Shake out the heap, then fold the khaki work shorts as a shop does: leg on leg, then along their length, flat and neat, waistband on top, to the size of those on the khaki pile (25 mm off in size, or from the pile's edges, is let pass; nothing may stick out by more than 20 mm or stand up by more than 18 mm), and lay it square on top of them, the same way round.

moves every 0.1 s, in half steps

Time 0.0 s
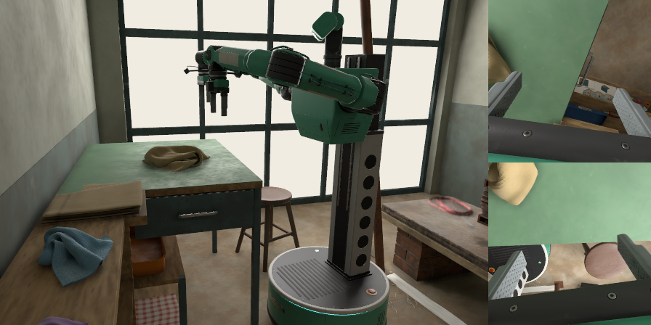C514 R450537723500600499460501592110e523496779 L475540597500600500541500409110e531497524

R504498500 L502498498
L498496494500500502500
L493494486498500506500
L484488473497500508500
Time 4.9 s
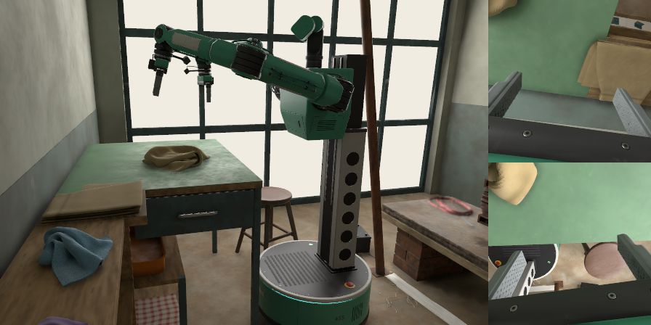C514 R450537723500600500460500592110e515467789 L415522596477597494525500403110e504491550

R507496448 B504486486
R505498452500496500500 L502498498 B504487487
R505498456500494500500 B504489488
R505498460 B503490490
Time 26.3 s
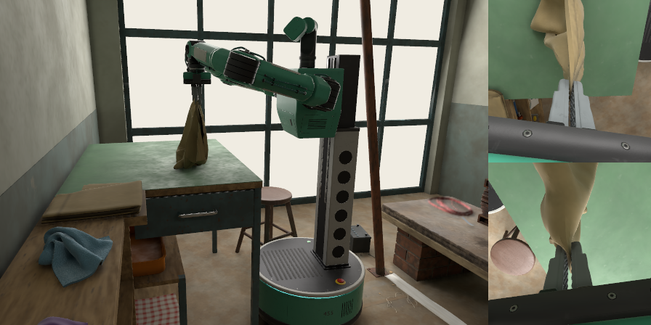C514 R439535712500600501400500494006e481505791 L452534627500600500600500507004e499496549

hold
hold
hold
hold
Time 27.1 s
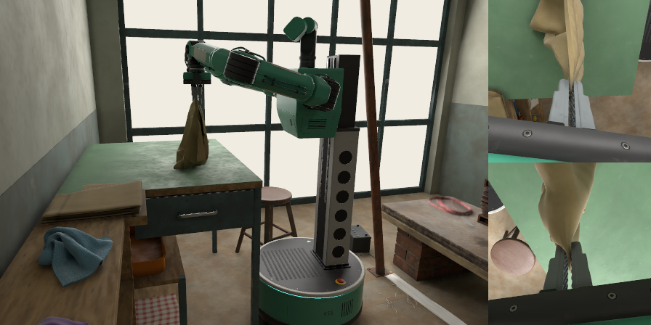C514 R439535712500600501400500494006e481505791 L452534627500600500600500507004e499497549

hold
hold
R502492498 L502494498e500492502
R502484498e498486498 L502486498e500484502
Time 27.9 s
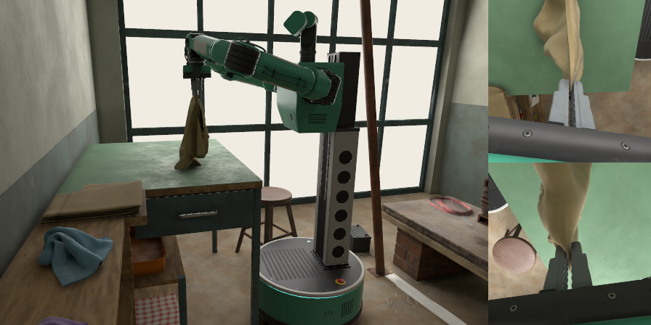C514 R439528712500600501400500494006e481499791 L452526627500600500600500507004e499490549

R504450498e496460496 L502452498e498460504
R502450498e496460496 L502452498e498460502
R502456498e496460498 L504456498e498460502
R502456498e498458498 L504456498e498458502
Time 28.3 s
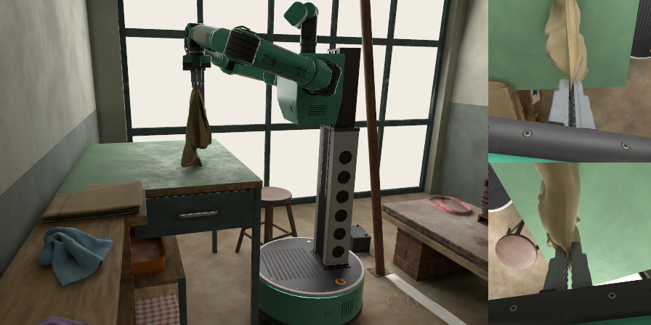C514 R439518712500600501400500494006e481490791 L452517627500600500600500507004e499480549

R504454500e498458498 L502456498e498460502
R504456500e498460498 L502458500e498462502
R504456498e498460498 L504456500e498462502
R502458498e496460496 L504458498e498462502
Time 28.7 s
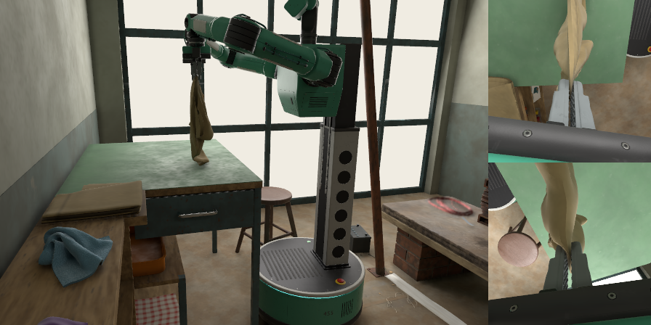C514 R439509712500600501400500494006e481481791 L452508627500600500600500507004e499472549

R502458498e496460498 L504458498e498462502
R502456498e496460498 L502456498e498460502
R504452498e498458498 L502452498e498458502
R504454498e498458498 L504454498e498458502
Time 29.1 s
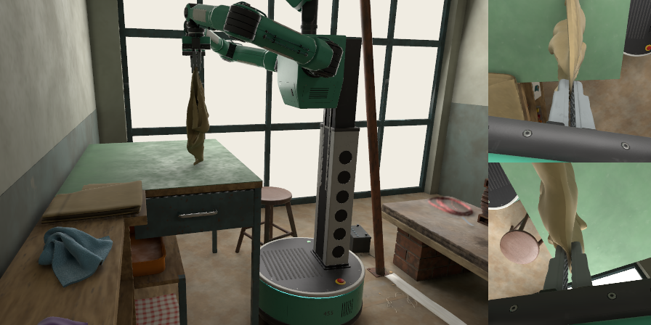C514 R439500712500600501400500494006e481472791 L452499627500600500600500507004e499462549

R504454498e498458498 L504454498e498458502
R502456498e498458498 L502456498e498460502
R502454498e496460496 L502456498e498460502
R502452498e496458496 L504454498e498460502
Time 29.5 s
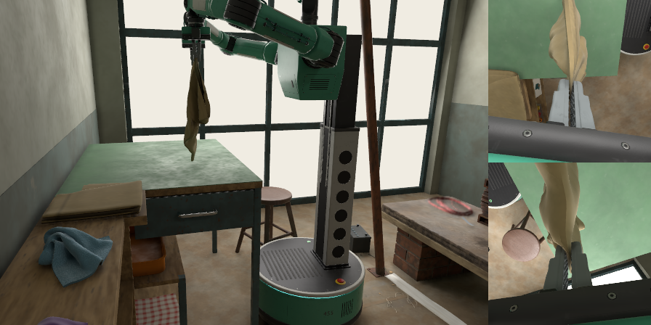C514 R439491712500600501400500494006e481463791 L452490627500600500600500507004e499453549

R504456498e498458498 L504456498e498460502
R504456498e498460498 L504458498e498462502
R504456500e496462498 L504458498e498462504
R502456498e496462498 L502456500e498462504
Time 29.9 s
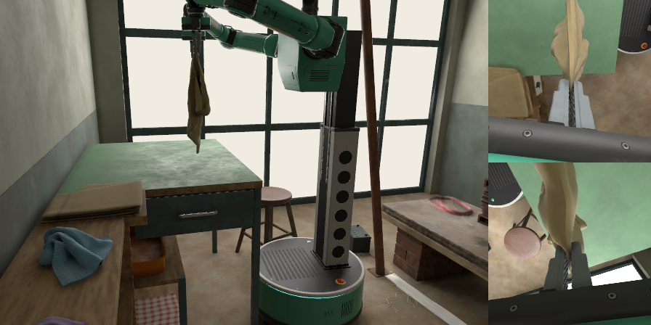C514 R439482712500600501400500494006e481454791 L452481627500600500600500507004e499445549

R502460498e496462498 L502458500e498462504
R504458498e496462498 L504458498e498462502
R504456498e498458498 L504458498e498460502
R504456498e498460498 L504458498e498462502
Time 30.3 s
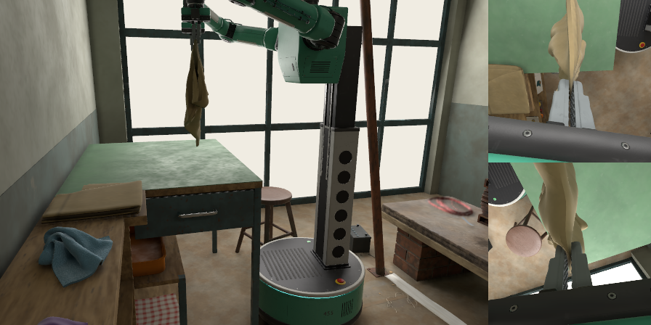C514 R439473712500600501400500494006e481445791 L452472627500600500600500507004e499436549

R504456498e496462496 L504458498e498464502
R502460498e496464498 L504460498e498464502
R502468498e498464498 L502468498e498466500
R504476498e498472500 L502478498e496474500
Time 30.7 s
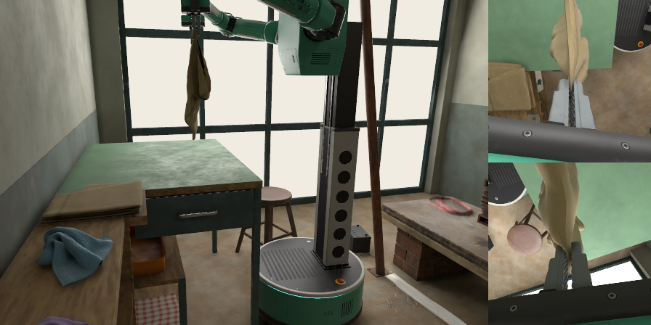C514 R439466712500600501400500494006e481437791 L452465627500600500600500507004e499428549

R504484498e498486500 L504486498
hold
hold
hold
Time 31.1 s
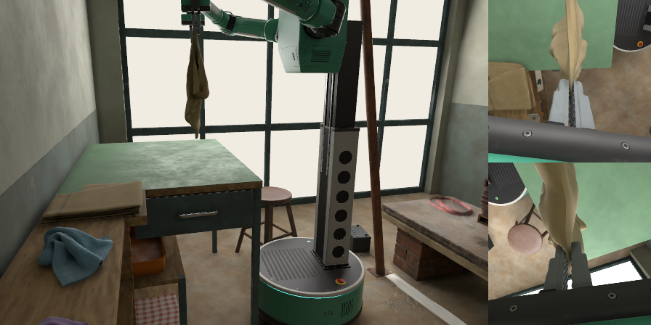C514 R439465712500600501400500494006e481435791 L452464627500600500600500507004e499426549

hold
R504496498
hold
hold
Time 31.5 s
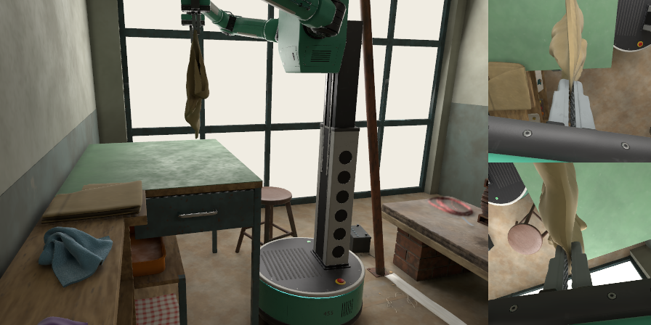C514 R439465712500600501400500494006e481435791 L452464627500600500600500507004e499426549

hold
hold
hold
hold
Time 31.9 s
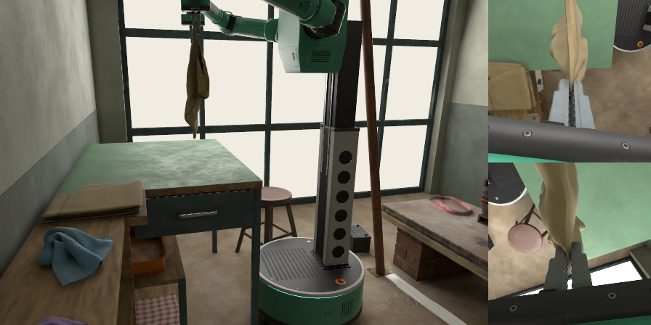C514 R439465712500600501400500494006e481435791 L452464627500600500600500507004e499426549

hold
hold
hold
hold
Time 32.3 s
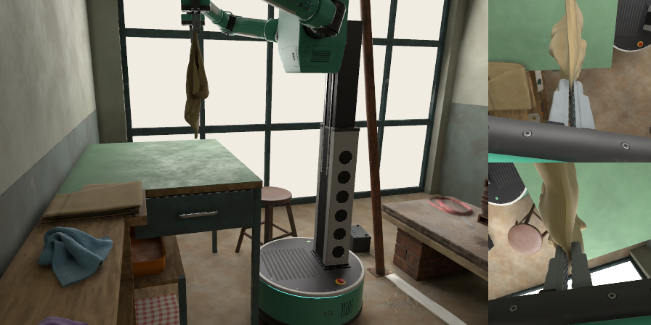C514 R439465712500600501400500494006e481435791 L452464627500600500600500507004e499426549

hold
hold
hold
hold
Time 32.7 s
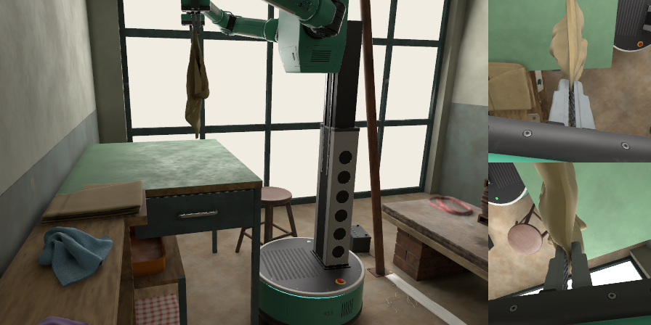C514 R439465712500600501400500494006e481435791 L452464627500600500600500507004e499426549

hold
hold
hold
hold
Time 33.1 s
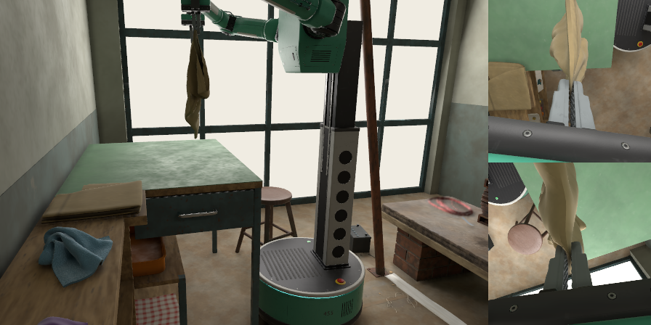C514 R439465712500600501400500494006e481435791 L452464627500600500600500507004e499426549

hold
hold
hold
hold
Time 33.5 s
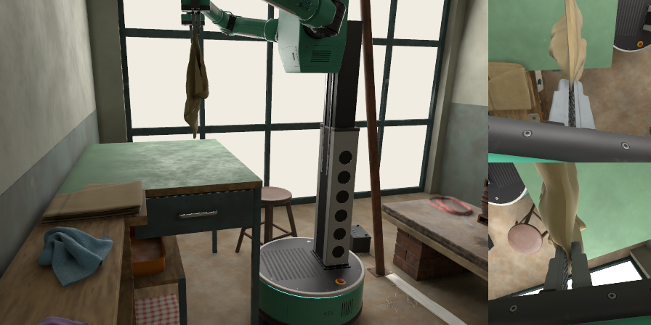C514 R439465712500600501400500494006e481435791 L452464627500600500600500507004e499426549

hold
hold
hold
hold
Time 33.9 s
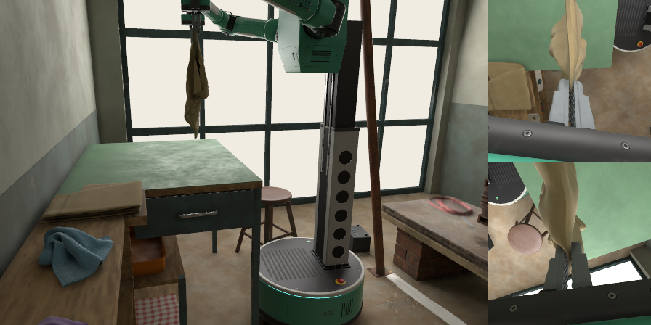C514 R439465712500600501400500494006e481435791 L452464627500600500600500507004e499426549

hold
hold
hold
hold
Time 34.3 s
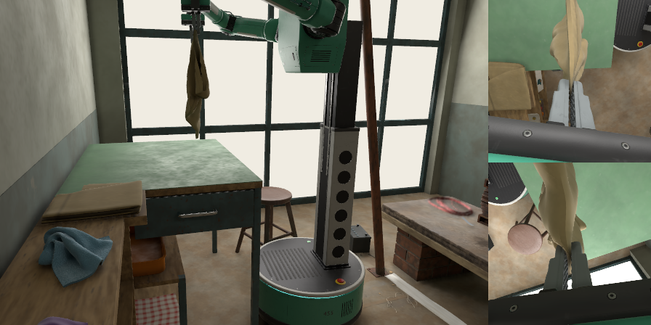C514 R439465712500600501400500494006e481435791 L452464627500600500600500507004e499426549

hold
hold
hold
hold
hold
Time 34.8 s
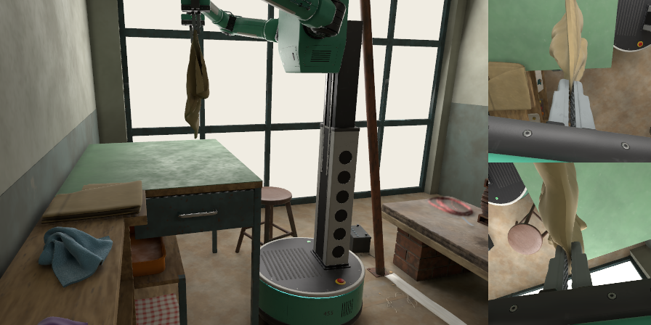C514 R439465712500600501400500494006e481435791 L452464627500600500600500507004e499426549

hold
hold
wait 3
R504496498500498500500 L504498500500498500500
R510496499500494500500 L512498505500494500500
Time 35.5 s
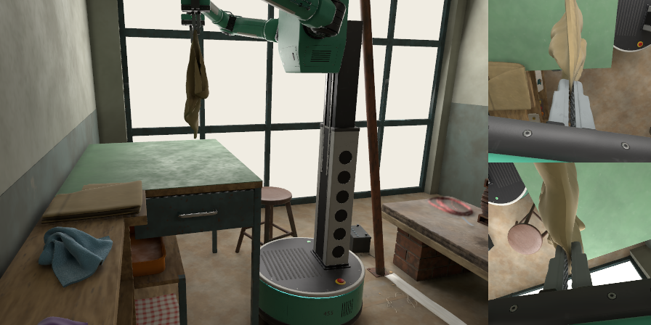C514 R439465712500600501400500493006e481435791 L452464627500600500600500507004e499426549

R518496497498490500500 L521496513500492500500
R528494498498490500500 L536496526500490500500
R538492497500490502500 L548496539500488500500
R544490497500488502500 L557494546500488502500
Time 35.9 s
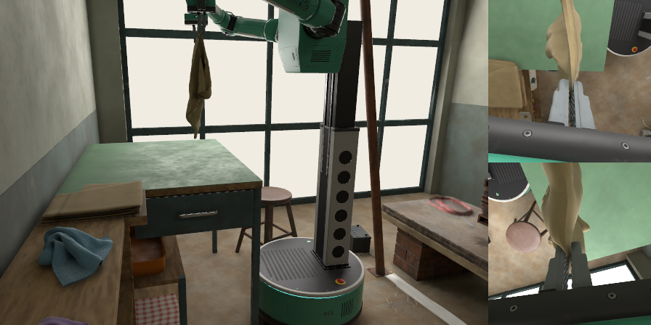C514 R444465712500600500401500486006e482435793 L458464633501600500599499514004e499425551

R546490495498488500500 L561494548500490502500
R544492495498488498500 L559496546500490500500
R540494495500488500500 L551496541500488498500
R530494496500488500500 L538496531500488500500
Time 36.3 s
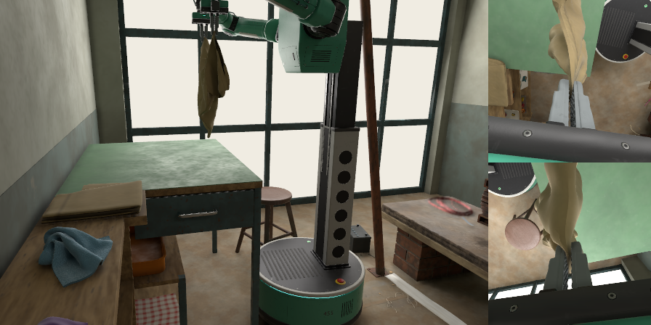C514 R452464711500600500403500477006e484435795 L470463643500600500597500522004e497422555

R514478493500490500500 L519482517500490500500
R459400481500494500500e475452456 L464402496500494500500e507454520
R408318470e454412413 L412320474e512424537
R424344473e463426421 L426344473502500500500e510438535
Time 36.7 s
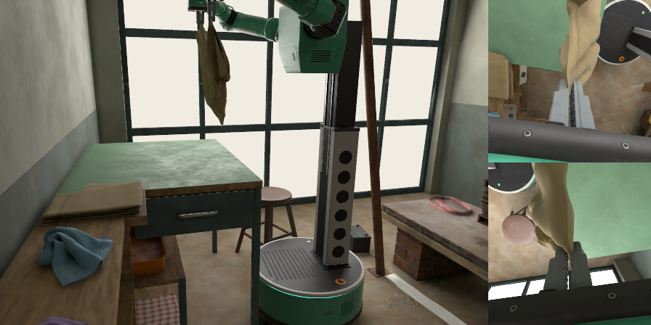C514 R445444709500600499404500473006e480426787 L463444644500600499596500527004e498412560

R473438486 L475440484
R539566511 L540568509
R596666528e539582583 L592668528
R596664528e541574575 L592664528
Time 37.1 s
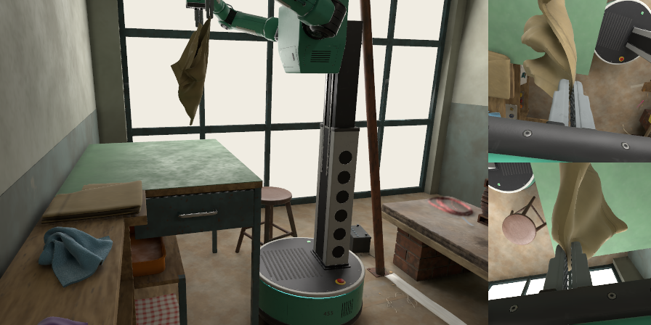C514 R449453709499600500404500473006e482430791 L467453644500600500596500527004e497416559

R553580516e522534534 L551578513
R481456491 L481454491
R416346468 L418346471
R406322464e454418411 L408322466
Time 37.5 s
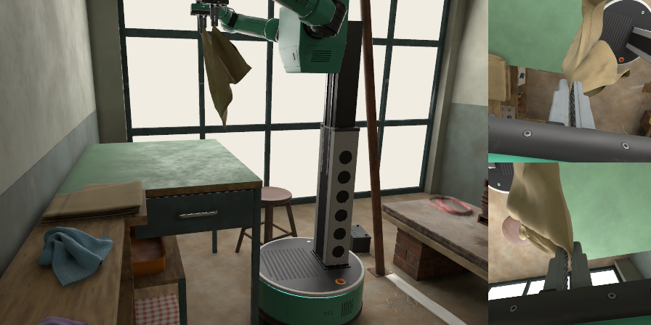C514 R447449709500600499404499473006e480429789 L465449644500600500596500527004e497414559

R449396479 L451396479
R516514505 L514514503
R578632527 L576630527e492550469
R604678533 L602678533e488570463
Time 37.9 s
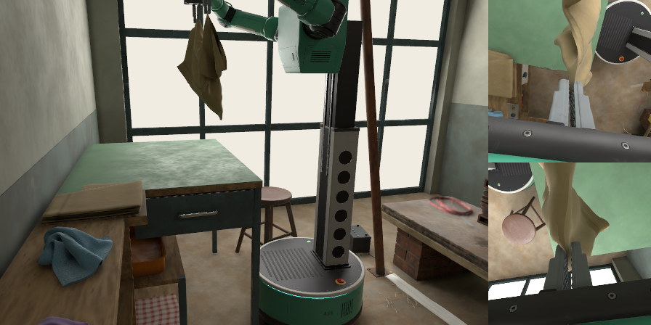C514 R447448708500600500404500473006e481428789 L464448643500600500596500527004e497414559

R571616521 L569616519
R510508499 L510508497
R437386476 L439386476
R402316463e452416411 L404318466
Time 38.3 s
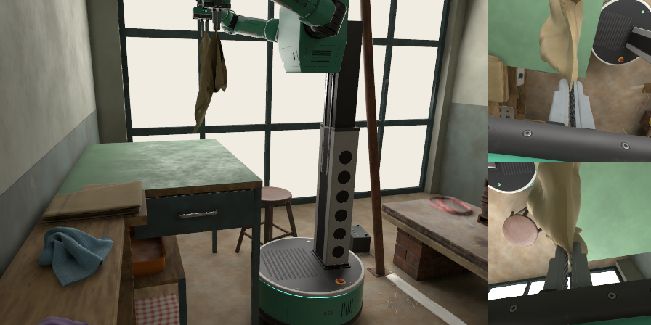C514 R449453710499600500404499473006e482431791 L468453645500600499596501527004e497416558

R432360473 L431360475
R488460495 L488462495
R555588520 L555588518
R602674533e543584585 L600676531e489570461
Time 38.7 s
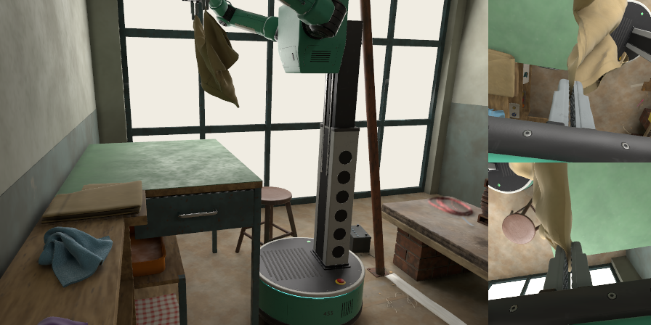C514 R444444708500600500404500473006e479426787 L462444643500600500596500527004e497412560

R588648526e540566569 L585650524
R542562509 L540562509
L508508497
hold
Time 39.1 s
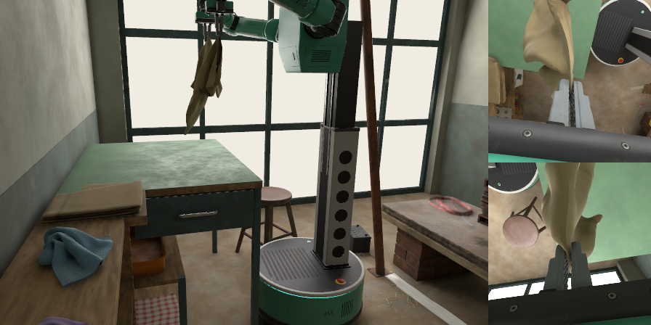C514 R455463712499600500404499473006e485435796 L473463646500600499596501527004e496419557

R502498494
hold
hold
hold
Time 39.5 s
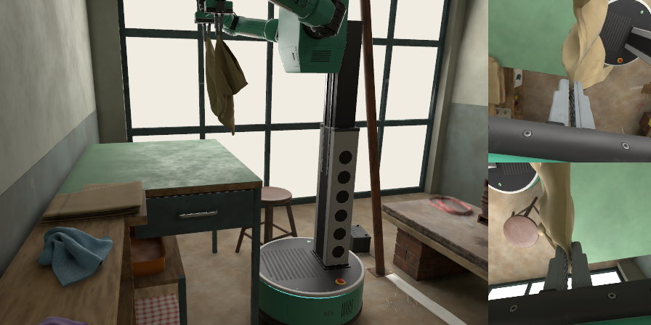C514 R455463711500600500404500473006e485435796 L473463646500600500596500527004e496419557

hold
R502496498 L502498496
hold
R504496498
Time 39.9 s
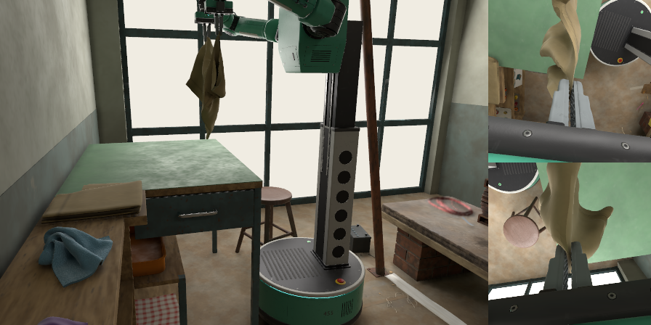C514 R455463711500600500404500473006e485435796 L473463646500600500596500527004e496419557

hold
hold
hold
hold
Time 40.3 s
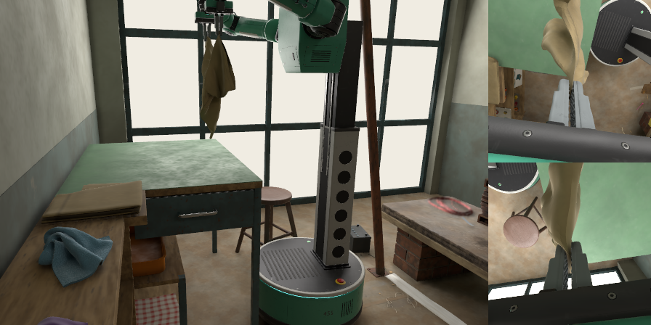C514 R455463711500600500404499473006e485435796 L473463646500600500596500527004e496419557

L504498498
hold
hold
R502512498 L502512498
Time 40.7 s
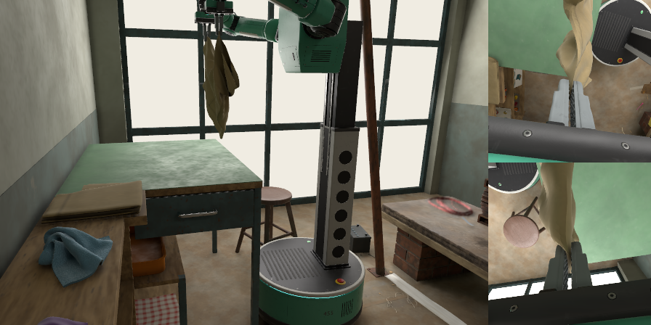C514 R455463711500600500404500473006e485435796 L473463646500600500596500527004e496419557

R502530496 L500528498
R498552496 L498550496
R496566496 L494566496
R494574496 L494576496
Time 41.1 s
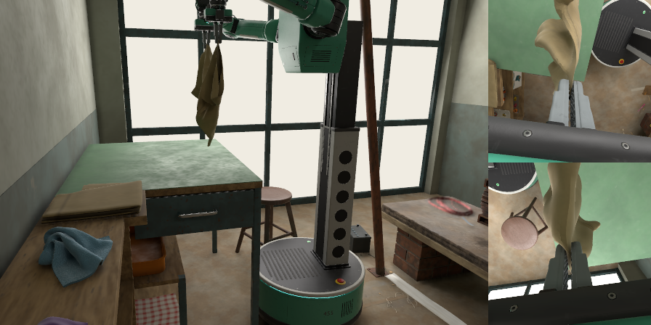C514 R454474711500600500404500473006e485439797 L472473646500600500596500527004e495425556

R492574493 L492574495
R484572493e492528495 L484572493
R475570490500498500500e487522487 L475570488
R459572485 L459572485
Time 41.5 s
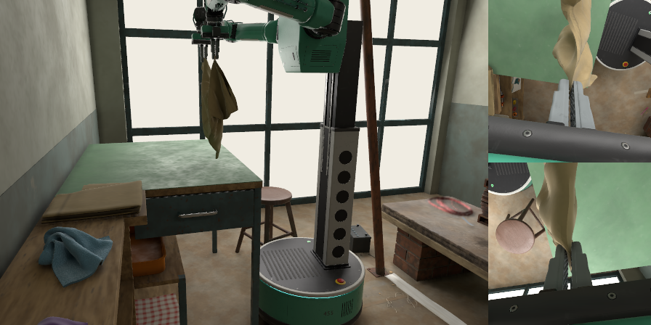C514 R450490710500600500404500472006e484445796 L468489645500600500596500527004e493434556

R447576480 L445576482
R437580480 L435580480
R431578479 L431580479e491542507
R429574479 L431574479
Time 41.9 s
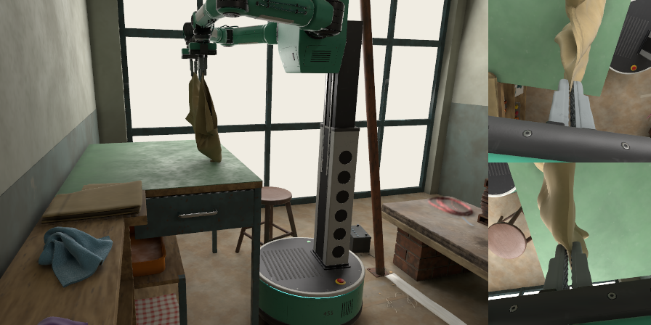C514 R436507706501600500404501472006e478452790 L454507641501600500596500527004e491444556

R433566480 L433566480
R439558482e471522456 L439558480
R447548484e475514460 L447550482
R461532487e480516467 L461534487
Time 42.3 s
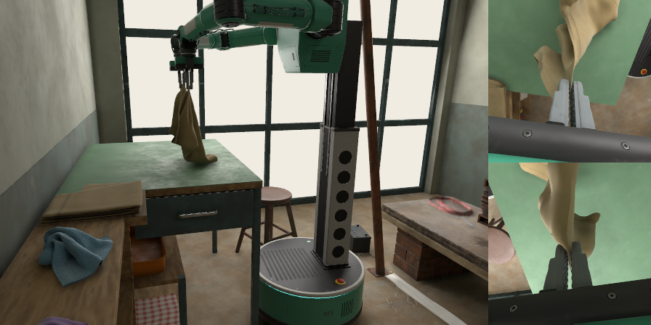C514 R423520702501600500404501472006e472457781 L441520637500600499596500527004e489451559

R477520490e487516477 L476520492
R490506495e491508483 L490506495
Re496500494
R504496498500500502500
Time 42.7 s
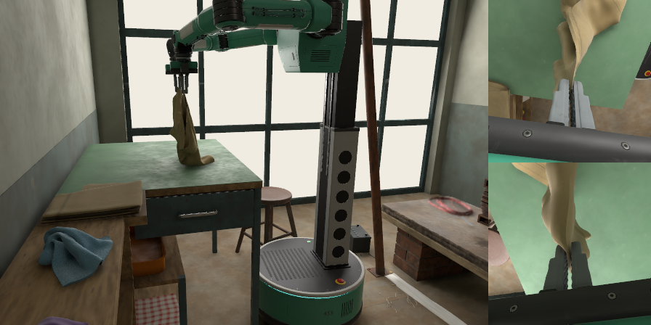C514 R419524701500600499404500472006e471459779 L437523636500600499596500527004e489453560

R504496498
hold
hold
R502496498 L502498498
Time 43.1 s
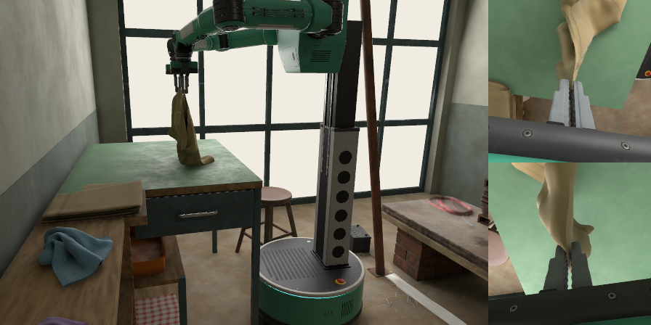C514 R419524701500600499404500472006e471459779 L437523636500600499596500527004e489453560

R502496496 L502498498
R502496496
hold
hold
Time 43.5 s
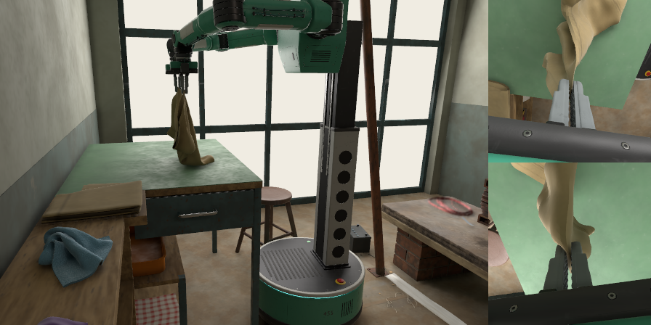C514 R419523701500600499404500472006e471459779 L437523636500600499596500527004e489453560

hold
L502496498
hold
hold
